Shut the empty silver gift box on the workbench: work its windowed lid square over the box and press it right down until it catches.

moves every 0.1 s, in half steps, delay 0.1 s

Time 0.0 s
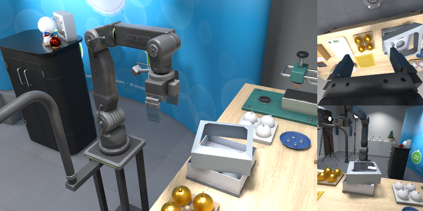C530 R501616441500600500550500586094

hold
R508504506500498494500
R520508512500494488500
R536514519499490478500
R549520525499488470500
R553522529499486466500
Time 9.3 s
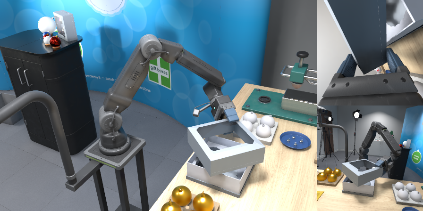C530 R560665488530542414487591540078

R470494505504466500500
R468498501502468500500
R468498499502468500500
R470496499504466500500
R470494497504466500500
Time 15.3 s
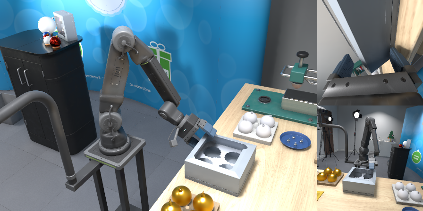C530 R540679487577556470453582532094

R492470492526486517500
R492464494526486519500
R498458500528486519500
R506452506528488517500
R514454502526490519500
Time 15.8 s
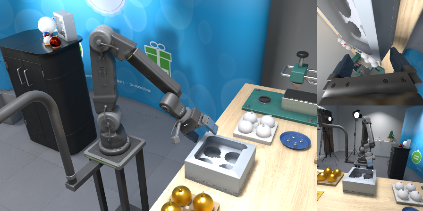C530 R539669486568574498435561544094

R520462494523490523500
R519480480515494530500
R515498468507498534500
R511510462501500536500
R507514458499502536500
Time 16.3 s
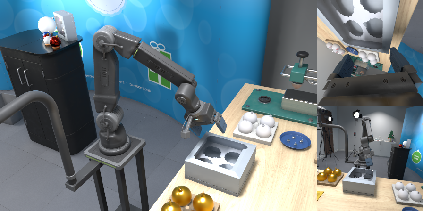C530 R543664481548587510420538547094

R507516456497502536500
R509516454493504534500
R511518456491504534500
R513520460491504532500
R515520470491504528500
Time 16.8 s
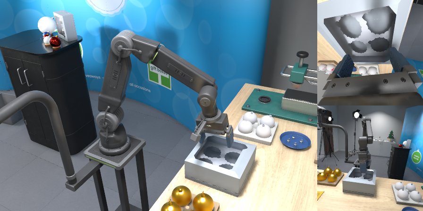C530 R545668469517598505413512549094

R515518478493504522500
R512518488496502516500
R510516494498500510500
hold
R502502500
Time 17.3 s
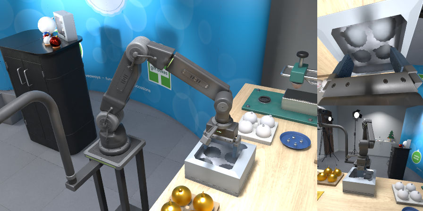C530 R548673465500600500413500550094

hold
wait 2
R500506500
R500512500
R500514500
R500514500
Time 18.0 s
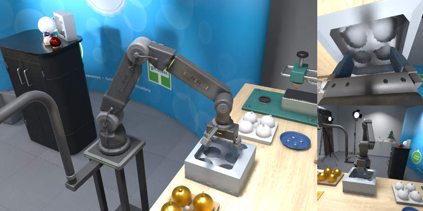C530 R548674465500600500413500550094

R500516500
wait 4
R500498500
R500476500
R500444500
R500422500
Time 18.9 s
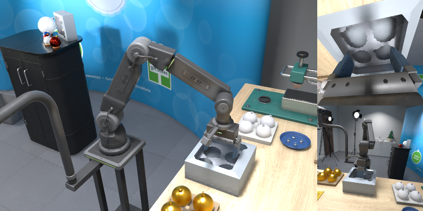C530 R548672465500600500413500550094

R500416500
R500424502
R500454502
R500484500
hold
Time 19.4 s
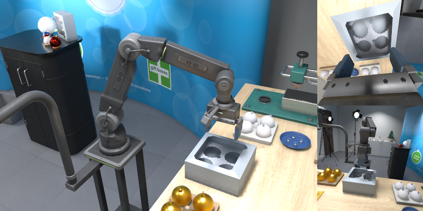C530 R548654465501600500413500550094

hold
hold
hold
hold
hold
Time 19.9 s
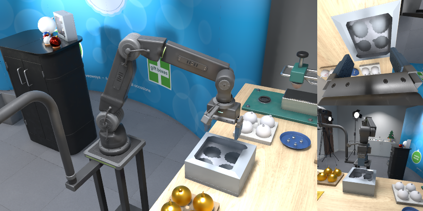C530 R548654465501600500413500550094

hold
hold
hold
hold
hold
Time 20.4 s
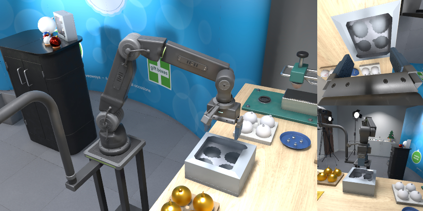C530 R548654465501600500413500550094

done
